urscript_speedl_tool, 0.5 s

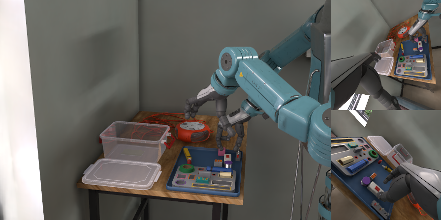R 214 543 1314, -2 100 0, -99 -2 10, 18, tips 15 23 125, 16 69 125, 6 43 74. L 118 374 1031, 0 100 0, 56 0 -83, 96, tips 15 36 106, 21 -129 107, 4 -130 108. Base. Camera 598, 0 30 95, 100 -1 0

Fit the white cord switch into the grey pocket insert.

speedl(in_tool([-0.001, 0.000, 0.050, 0.00, 0.00, 0.07]), a=5) # right
rq_move(208) # right
set_thumb([0.000, 0.000, 0.000]) # right
set_index([0.000, 0.000, 0.000]) # right
set_middle([0.000, 0.000, 0.000]) # right
speedl(in_tool([0.000, 0.000, 0.000, 0.00, 0.00, 0.00]), a=5) # left
rq_move(0) # left
set_thumb([0.000, 0.000, 0.000]) # left
set_index([0.000, 0.000, 0.000]) # left
set_middle([0.000, 0.000, 0.000]) # left
set_base([0.000, 0.000, 0.000])
